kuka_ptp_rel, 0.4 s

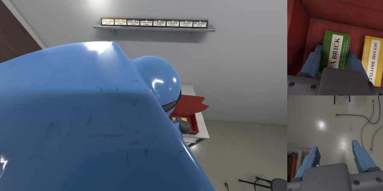R joints 1 -13 126 0 -77 -1, 471 -222 89, 59 -1 -81, -1 -100 0, 70. L joints 4 -18 122 -28 -91 65, 351 340 28, 15 48 -87, 96 -29 0, 55. Torso joints 756. Base. Head 80 52. Camera 43 74 795, 11 61 -79, 99 -17 0

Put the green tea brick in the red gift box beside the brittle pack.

L: PTP_REL {A1 -0.14, A2 0.10, A3 -0.11, A4 0.00, A5 -0.06, A6 0.08}
L: GRIP(74.2)
